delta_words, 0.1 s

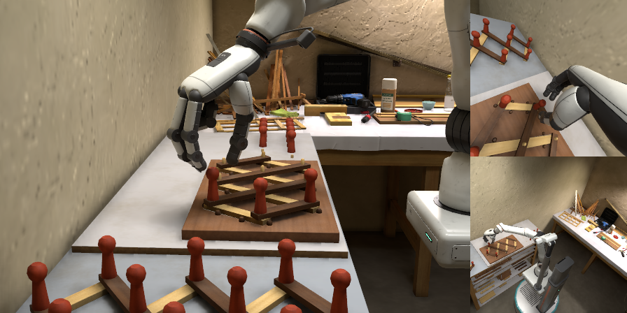R -36 240 927, -1 100 0, -90 -1 -43, 43, tips 21 35 176, 33 99 178, 9 98 177, -14 58 90, -31 56 81. Base. Camera 363, 0 25 97, 100 1 0

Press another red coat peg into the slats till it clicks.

R right 15 up 12 away 38 cw 3 open 1t500499500i500500499m500500500r500500503l500500503 B500500500
